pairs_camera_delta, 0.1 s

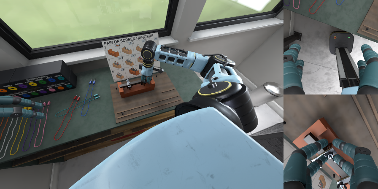R 35 -97 642, 0 52 86, -32 81 -49, 8, tips 18 -13 131, 19 11 131, -19 13 131, -19 -13 131. L -343 77 245, 0 52 85, 81 -50 31, 112, tips 19 66 131, 19 -66 131, -19 -66 131, -19 66 131. Base. Head -36 58. Camera 629, 0 -52 -85

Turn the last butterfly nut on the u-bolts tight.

R: position x=-8 y=+8 z=-6 rotation rx=-0.1 ry=+21.5 rz=+36.1 grip=+2 thumb thumb_x=+0 thumb_y=-1 thumb_z=+1 index index_x=+0 index_y=+1 index_z=+1 middle middle_x=+0 middle_y=+0 middle_z=+0 ring ring_x=+0 ring_y=+1 ring_z=+0 | L: position x=+0 y=+0 z=+0 | base forward=+0 left=+0 turn_left=+0.0
